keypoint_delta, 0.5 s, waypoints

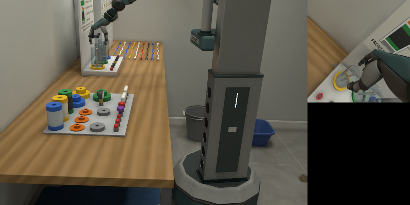R -300 336 1740, 0 100 0, -100 0 -1, 43, tips 15 7 124, 15 87 126, 6 44 74. Base. Camera 518, 1 37 93, 100 -3 0

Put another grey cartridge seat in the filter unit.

R501500498504500501495500501t500500500i500500500m500500500 B361484636
